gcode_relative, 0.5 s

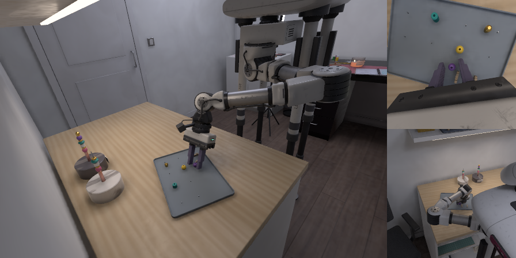R 704 12 22, 39 2 -92, 3 -100 -1, 33. Base. Camera 1066 414 458, -60 -64 -48, -69 71 -9

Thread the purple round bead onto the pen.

G91 G1 X0.0 Y0.0 Z0.0 A0.0 B0.0 C0.0 S0.4
